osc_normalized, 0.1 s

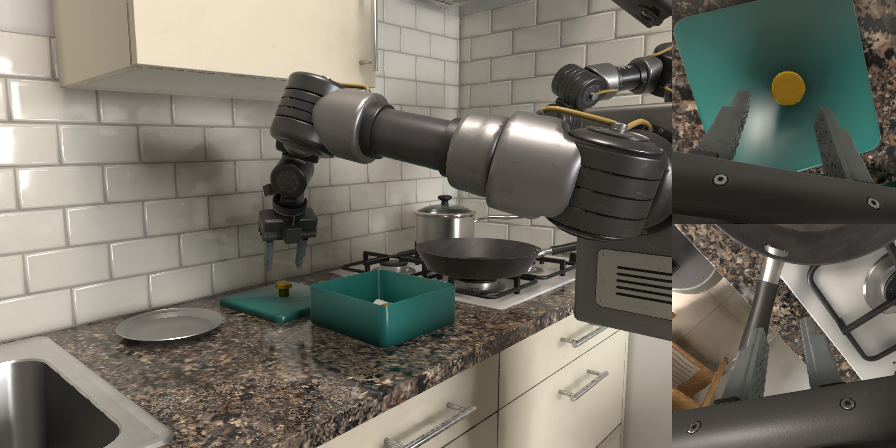R 410 -336 176, 0 0 -100, 92 -39 0, 28. L 739 198 95, 39 -15 -91, -35 -94 0, 55. Camera -179 844 324, 75 -65 -13, -66 -75 -2

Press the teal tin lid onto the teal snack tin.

[0.000, 0.000, 0.000, 0.000, 0.000, 0.000, 0.49, 0.033, -0.018, -0.038, 0.000, 0.000, 0.000, 0.01]
